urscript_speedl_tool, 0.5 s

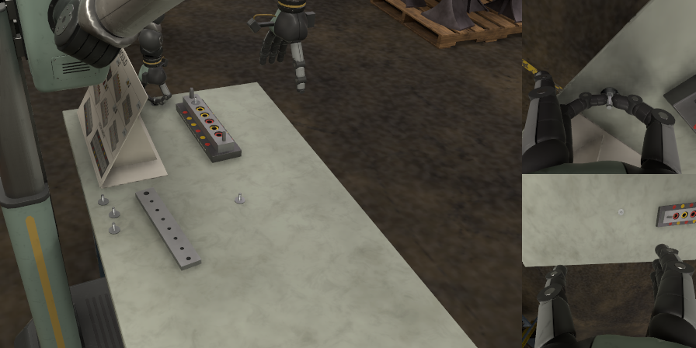R 89 591 1174, 0 100 0, -41 0 91, 126, tips 0 -75 145, 23 74 147, 0 74 147, -23 74 147. L -309 1001 1701, 0 100 0, 91 0 -41, 3, tips 0 12 129, 23 -88 141, 0 -9 130, -23 -93 137. Base. Camera 1008, 3 60 80, 100 -6 0

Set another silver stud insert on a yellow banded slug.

speedl(in_tool([0.000, 0.001, 0.000, 0.00, 0.00, 0.00]), a=5) # right
rq_move(0) # right
set_thumb([0.000, 0.000, 0.000]) # right
set_index([0.000, 0.000, 0.000]) # right
set_middle([0.000, 0.000, 0.000]) # right
set_ring([0.000, 0.000, 0.000]) # right
speedl(in_tool([-0.011, 0.051, -0.138, -0.01, 0.00, -0.23]), a=5) # left
rq_move(255) # left
set_thumb([0.000, 0.000, 0.000]) # left
set_index([0.000, 0.000, 0.000]) # left
set_middle([0.000, 0.000, 0.000]) # left
set_ring([0.000, 0.000, 0.000]) # left
set_base([0.000, 0.000, 0.000])
